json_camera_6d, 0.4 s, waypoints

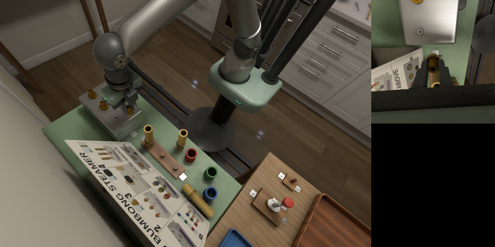R -187 -50 607, -11 48 87, 62 -65 44, 18. Camera 713, 11 -48 -87
{"arm": {"position": [-0.187, -0.050, 0.607], "rotation": [-0.774, -0.590, 0.231, 0.624, -0.646, 0.439], "gripper": 0.018}}

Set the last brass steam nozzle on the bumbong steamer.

{"arm": {"position": [-0.219, -0.058, 0.607], "rotation": [-0.993, -0.015, -0.116, -0.043, -0.876, 0.480], "gripper": 0.000}}
